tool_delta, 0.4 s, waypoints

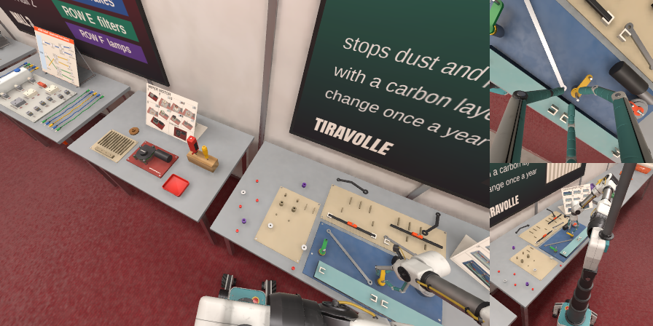R 605 1077 120, 1 100 0, 94 0 -34, 35, tips 0 -24 199, 21 12 199, -21 12 199. Base. Camera 1179, -1 83 55, 100 1 0

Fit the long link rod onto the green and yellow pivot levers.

R526448502500500407501t500500500i499500500m500500500 B500500500
